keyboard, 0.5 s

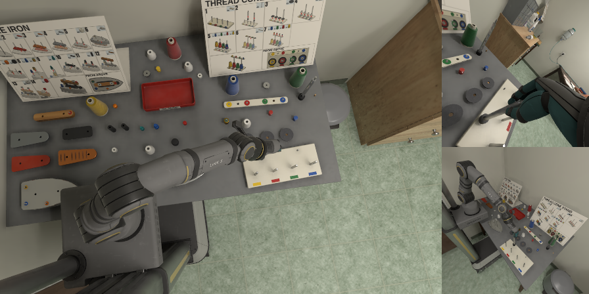R 148 925 178, -3 100 1, 99 2 14, 5, tips 13 32 104, 18 50 105, 3 50 105. Base. Camera 1095, 0 98 20, 100 0 0

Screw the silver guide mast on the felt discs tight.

> d2 r1 s1 e62 x5
